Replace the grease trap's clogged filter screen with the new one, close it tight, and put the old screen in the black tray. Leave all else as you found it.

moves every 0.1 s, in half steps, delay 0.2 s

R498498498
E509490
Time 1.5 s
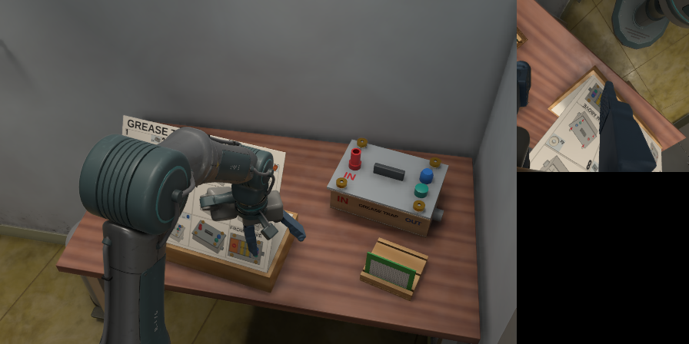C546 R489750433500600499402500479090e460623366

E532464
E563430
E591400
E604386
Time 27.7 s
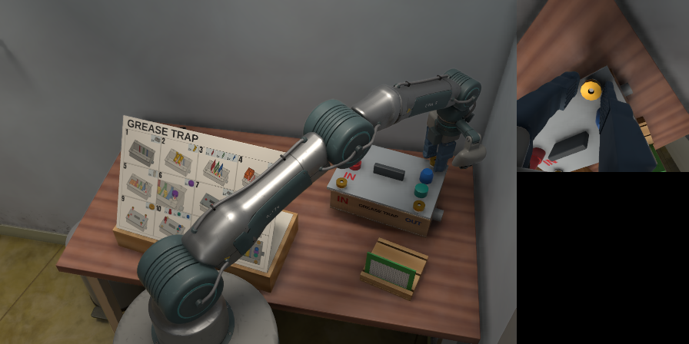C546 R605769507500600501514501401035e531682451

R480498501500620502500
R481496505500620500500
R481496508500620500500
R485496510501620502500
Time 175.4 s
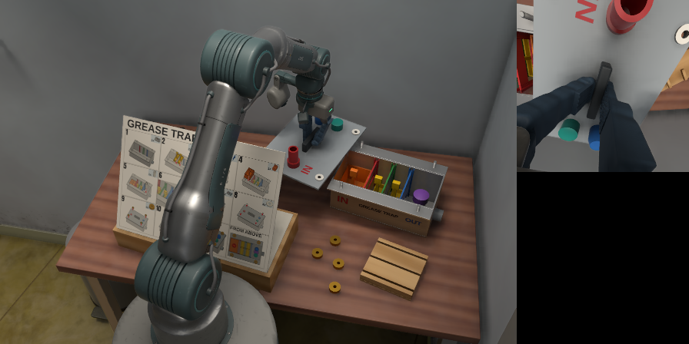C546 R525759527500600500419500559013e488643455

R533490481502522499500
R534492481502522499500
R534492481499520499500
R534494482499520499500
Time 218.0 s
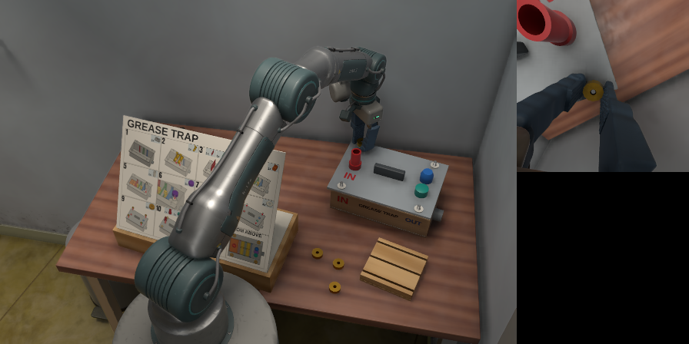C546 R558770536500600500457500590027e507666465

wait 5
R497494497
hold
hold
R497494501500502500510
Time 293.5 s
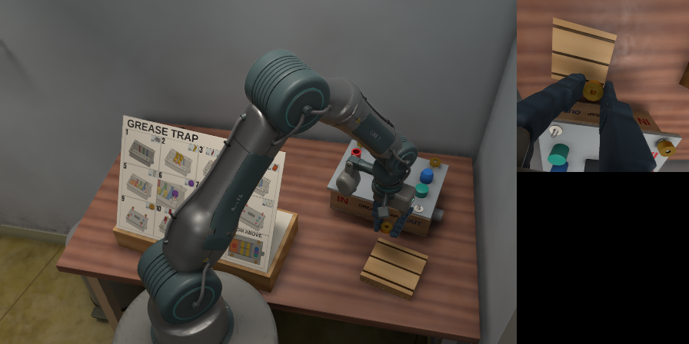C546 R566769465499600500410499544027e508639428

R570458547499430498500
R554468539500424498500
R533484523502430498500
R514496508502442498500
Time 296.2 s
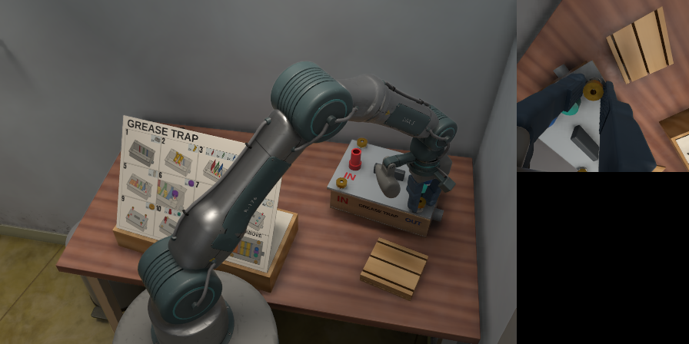C546 R584767473499600500405500470027e517647432

R499506497
R499506497
hold
hold
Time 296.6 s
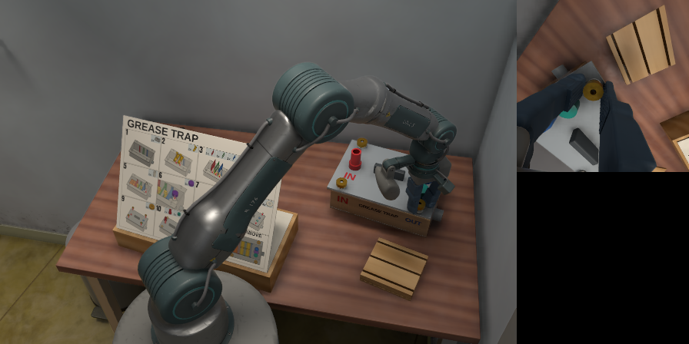C546 R584769473499600500405499470027e518648432

R499500504501546498500
R497500510500592500500
R499500512500618500500
R502500512500622500500
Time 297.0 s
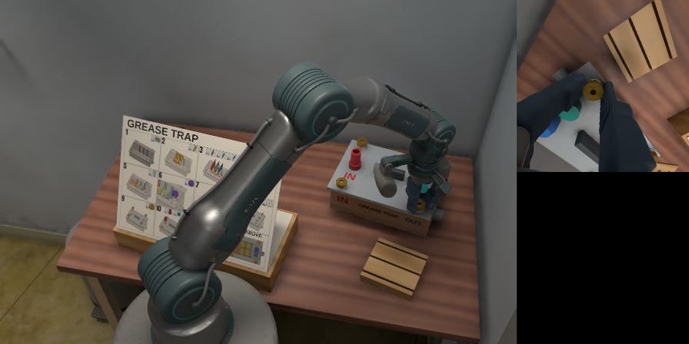C546 R584769474500600500400500509027e518648433

R506500511502622500500
R508500509502622499500
R510498507502622499500
R512498505501622499500
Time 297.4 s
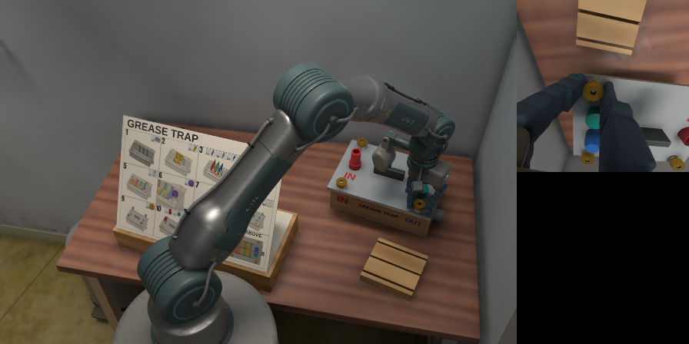C546 R585769477500600500433500574027e518650434

R512498503503622499500
R515498500503620499500
R515498495502620500500
R513498492502620500500
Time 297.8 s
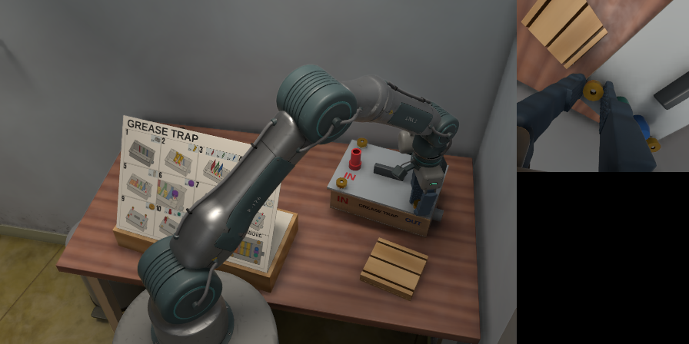C546 R587769478500600500511500599027e520652435

R511498490500620500500
R512498488500620500500
R509498486500620500500
R506498485500620500500
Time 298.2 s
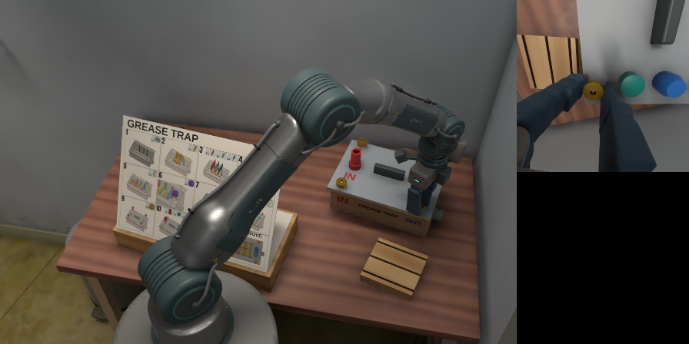C546 R590769476499600500582500558027e521653434

R503498484500620500500
R499498484500620500500
R496498484500620500500
R494498485500614500500
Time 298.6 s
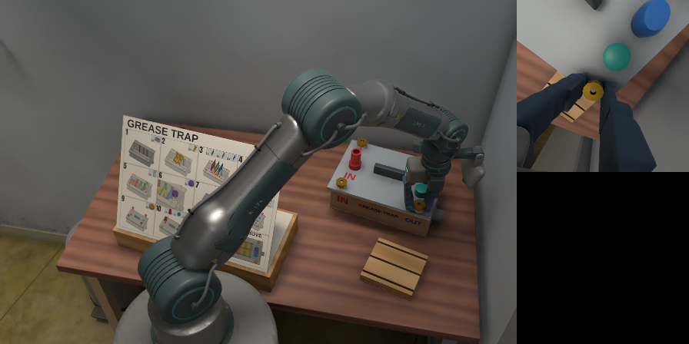C546 R590769474500600501597500477027e521652433

R495498489500574500500
R498498494500530500500
hold
hold
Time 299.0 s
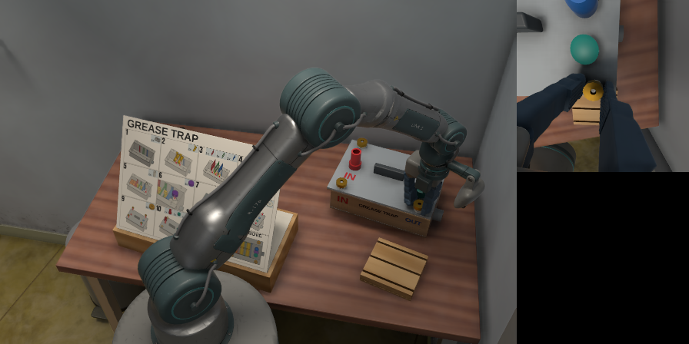C546 R590769472500600500572500430027e521651432

R501498496500500500510
R503498492500500500508
hold
R499498496500490500500
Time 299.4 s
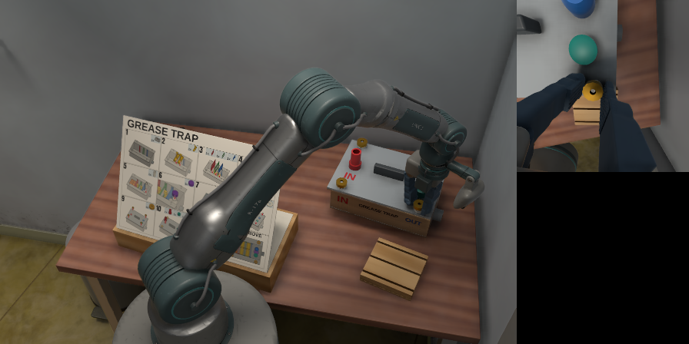C546 R590769471500600500571500430035e521651432

R500496506500452500500
R504496510500410500500
R505496514500386500500
R504498516500382500500
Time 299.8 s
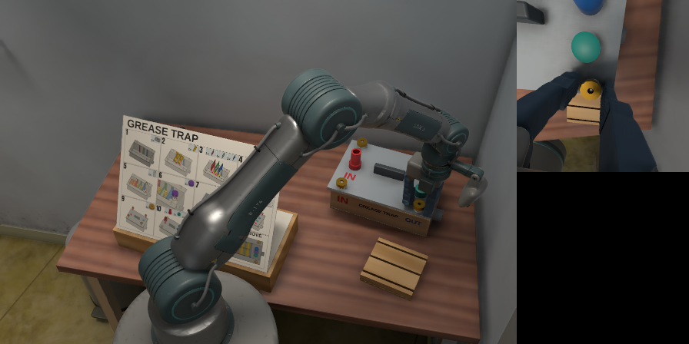C546 R591769472500600500589500455035e521652432

R498498517499380498500
R495498516500380498500
R490496513500380500500
R487496510500380500500
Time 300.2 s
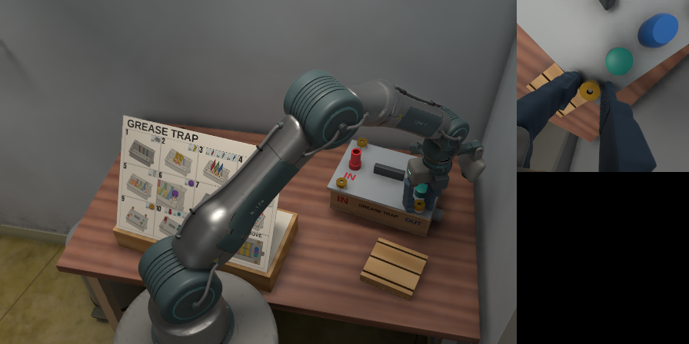C546 R591769477500600500589500546035e522653434

R485498509500380500500
R482498507501382499500
R481496503500382500500
R482496498500380500500
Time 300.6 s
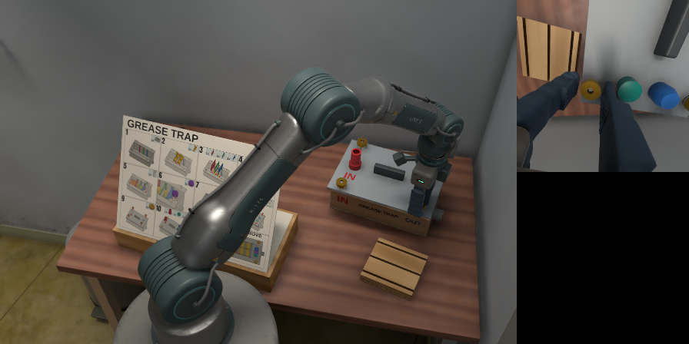C546 R589769478500600500535500594035e520652435

R483496495500380500500
R482498493500380500500
R482496489500382500500
R485498485500382500500
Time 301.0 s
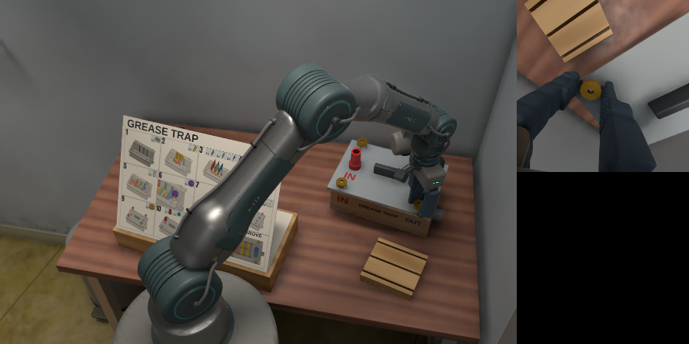C546 R585769478500600500454500589035e518650435

R488496483500380500500
R492498481500380500500
R495496480500380500500
R499498480500388500488
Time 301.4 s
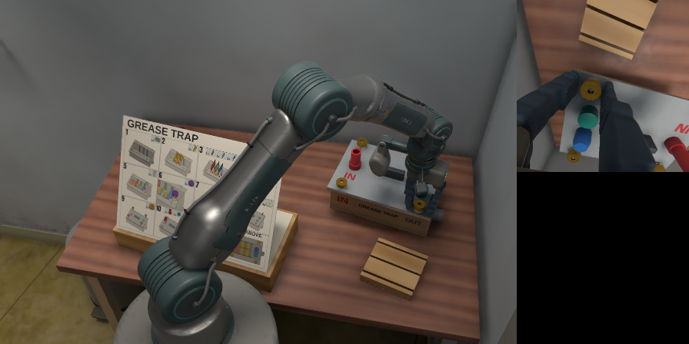C546 R583769475500600500403500525035e517648433

R501498488500428498500
R505498495498470500500
hold
R498498499500508500500
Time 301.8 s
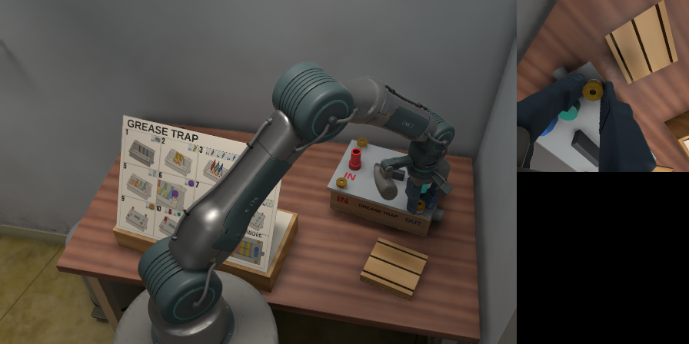C546 R584769473500600500404500472027e517648432

R498498506500548500500
R497498510500590500500
R500498512500614500500
R502498514502620500500
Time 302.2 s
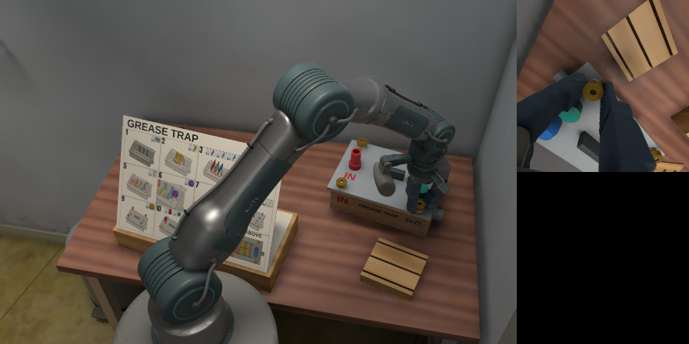C546 R584769474500600499400500502027e518649433

R507498513502620500500
R510498511502620499500
R510498507502618499500
R513498506501618498500
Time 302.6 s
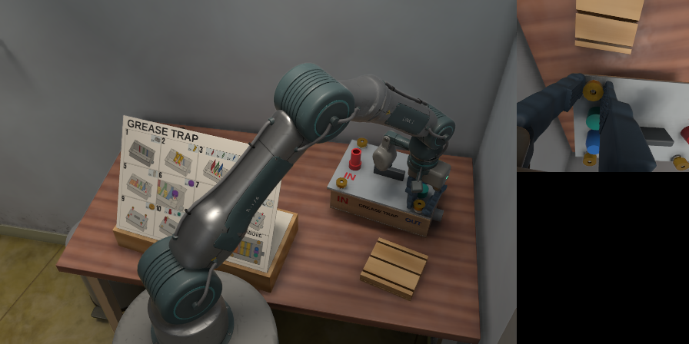C546 R585769477499600499443500582027e519650435

R514498503501620498500
R515498498502620499500
R514498495502620498500
R513498492500620498500
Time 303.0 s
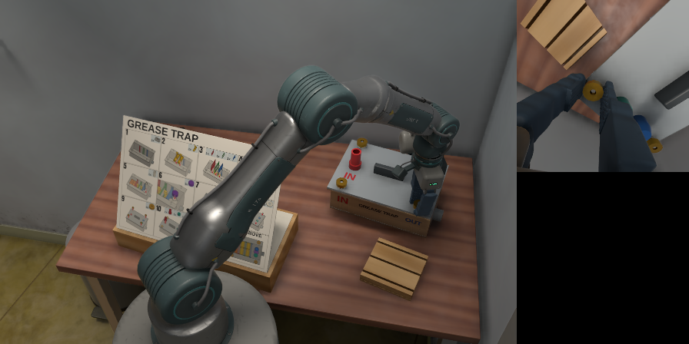C546 R588769478499600500523500597027e520652435

R511498490500620500500
R509498488500618500500
R507498485500618500500
R504498483498620499500
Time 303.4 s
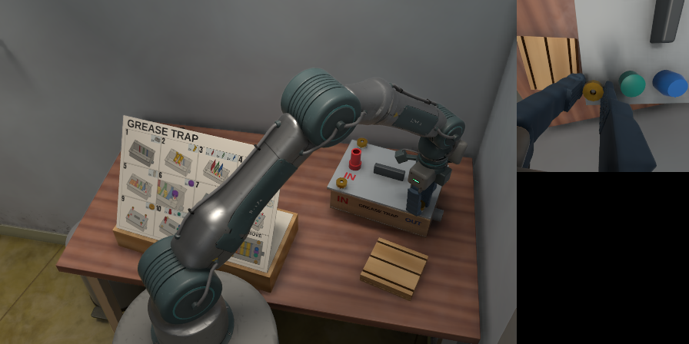C546 R590769476499600500582500557027e521653434

R501498483500620500500
R497498483500620500500
R496498484500618500500
R492498485498612500500
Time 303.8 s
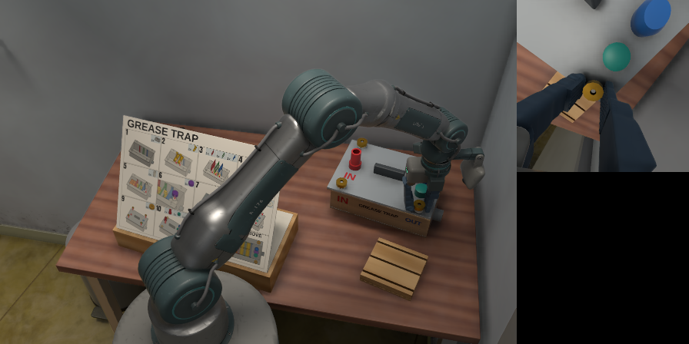C546 R590769474500600501597500476027e521652433

R493498490498572501500
R496498495498530501500
hold
hold
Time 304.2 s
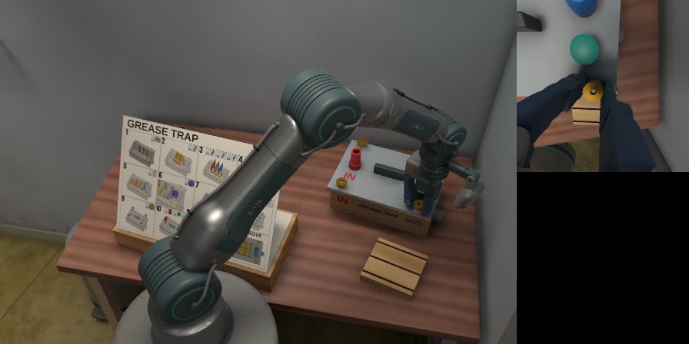C546 R590769472500600500572500430027e521651432

R501496496501500499510
R503496492501500499508
hold
R503496494500492500500
R503498503500454500500
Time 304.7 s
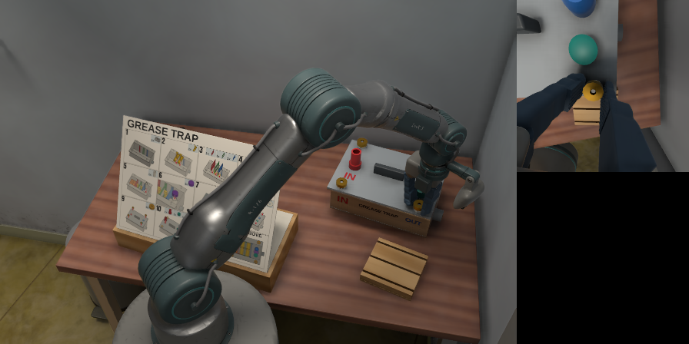C546 R590769472500600500572500430033e521651432

R504498510500412500500
R505496514500388500500
R504496516500384500500
R498498515499384498500
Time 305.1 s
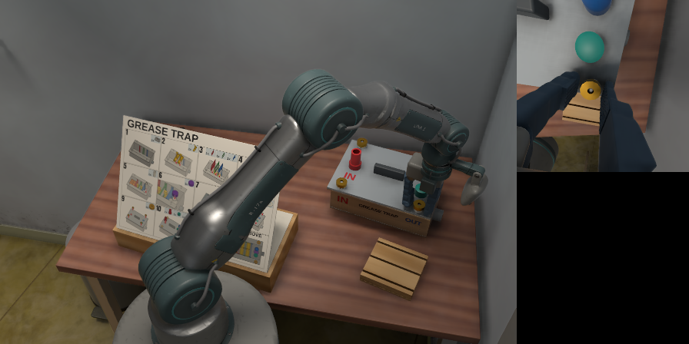C546 R591769473500600500593500464035e522652433

R493498514500384498500
R490496513500384500500
R490496511500384500500
R488498509500384500500
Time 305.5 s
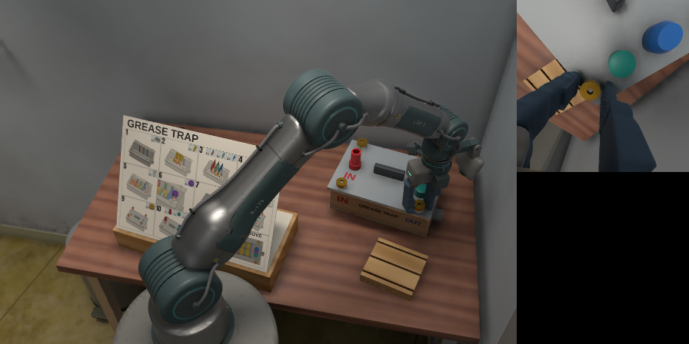C546 R591769476500600500590500543035e521653435

R483498506500384500500
R481496504500384500500
R481496502502382499500
R481498496500382500500
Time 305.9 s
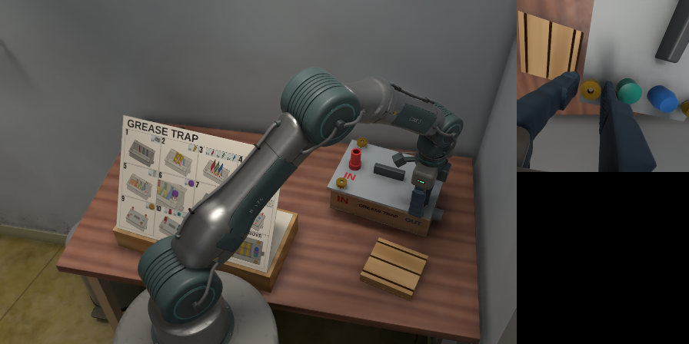C546 R588769479500600499520500598035e520652436

R482498492500384500500
R484496490500384500500
R486496487500384500500
R489498485500384500500
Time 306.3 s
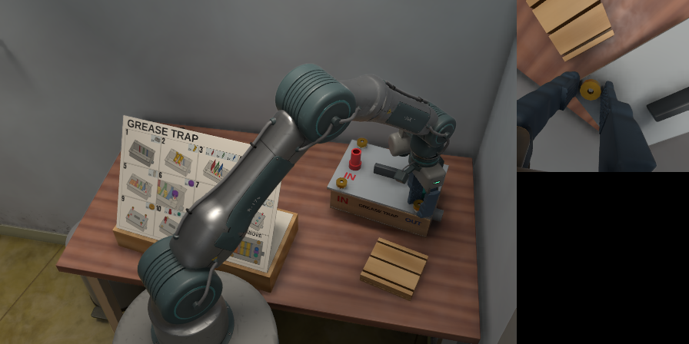C546 R585769478500600500451500587035e518650435

R492498483500392500488
R497496488500428500500
R501496491
hold
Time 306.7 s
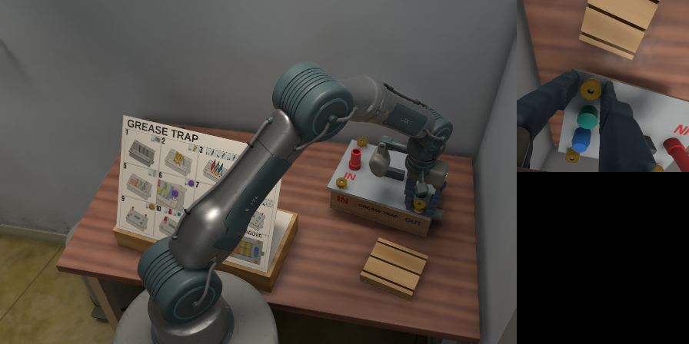C546 R583769475500600500404500528029e517649433

R500498498500508500500
R500498502500546500500
R504498507500588500500
R505498509500612500500
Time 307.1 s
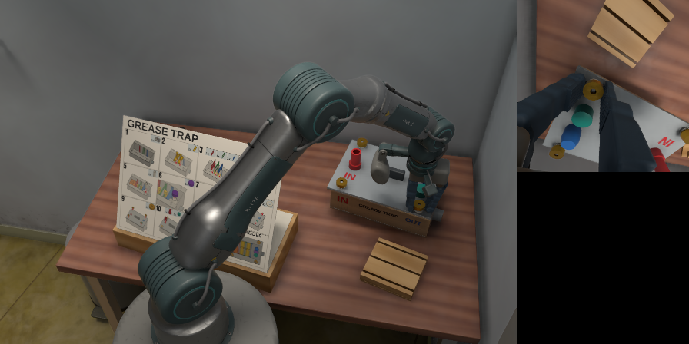C546 R584769475500600501404500526027e518649434

R509498507500616500500
R510498505500616500500
R510498503500616500500
R511498501501618498500
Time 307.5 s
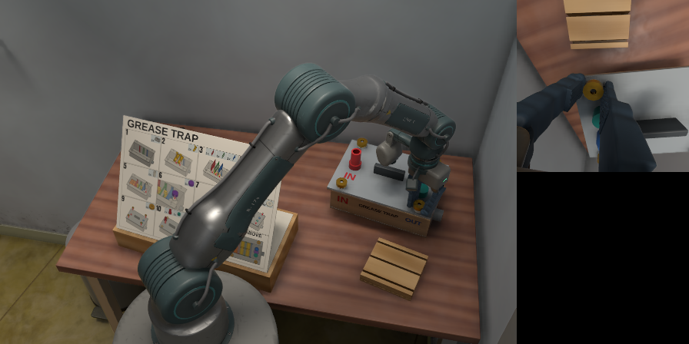C546 R585769477500600500449500586027e519651435

R513498499500618500500
R512496494502616500500
R511496492502616500500
R509496490499616498500
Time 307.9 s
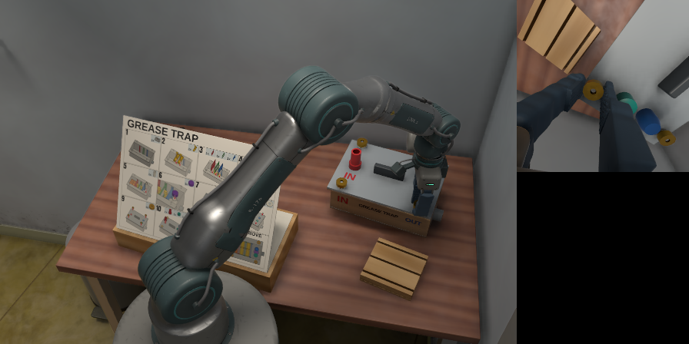C546 R588769478499600500528501596027e521652435

R507496488499616498500
R505496486500616500500
R503498485500618500500
R499498485500618500500
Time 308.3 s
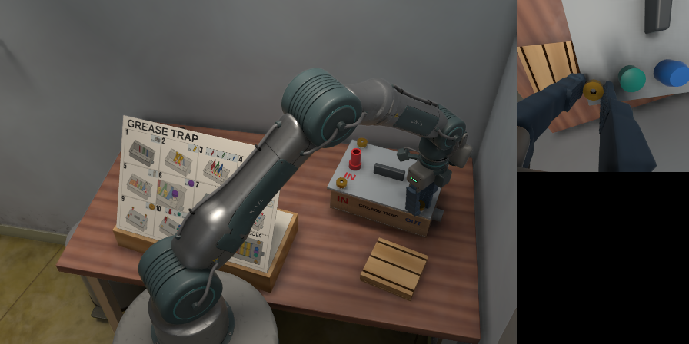C546 R590769476500600500589500546027e521653434

R498498486500616500500
R495498486500616500500
R493498487500610500500
R494498492500572500500
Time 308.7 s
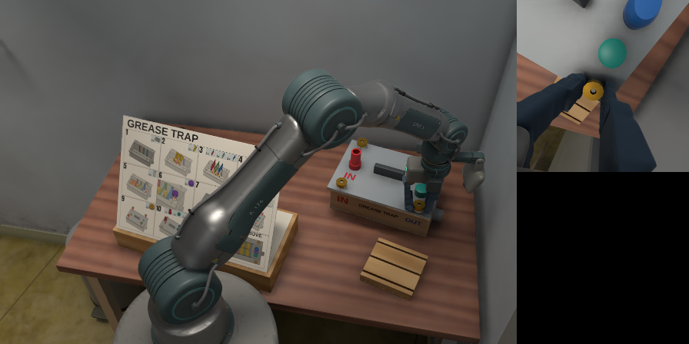C546 R590769473500600500594500466027e521652433

hold
R499498499500504500500
hold
hold
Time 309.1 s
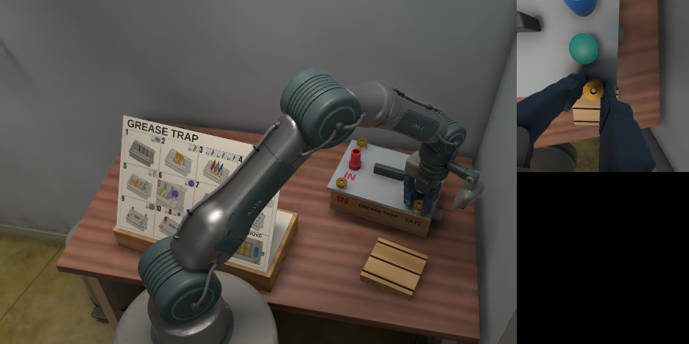C546 R589769472500600500572500430027e521651432

R501496496500500500510
R503496494500500500508
R504496493
R501498496500492500500
R503498503500454500500
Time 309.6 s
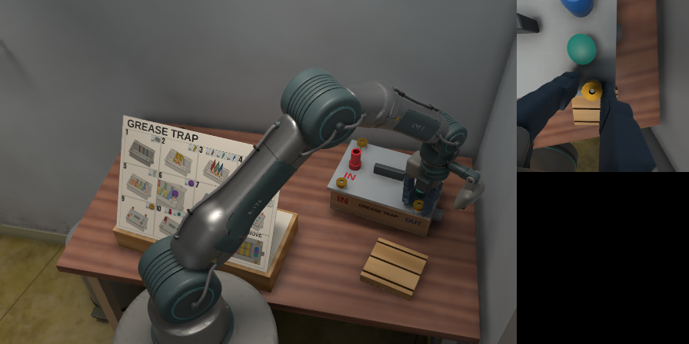C546 R590769471500600500572500430035e521651432

R504496510500412500500
R504496515500388500500
R501496515500382500500
R498498515500382500500
